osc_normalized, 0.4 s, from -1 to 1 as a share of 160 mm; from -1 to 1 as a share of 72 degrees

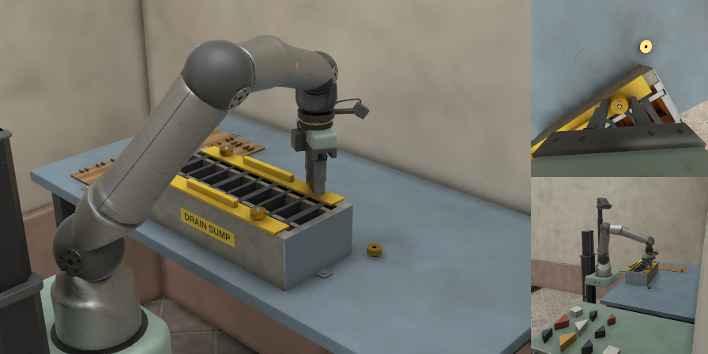R 496 -84 126, -1 0 -100, -50 -87 0, 40. Base. Camera -528 -1010 777, 63 65 -42, 72 -70 -2

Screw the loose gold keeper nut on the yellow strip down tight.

[0.000, 0.001, -0.007, -0.001, -0.001, -0.031, 1.00, 0.000, 0.000, 0.000]
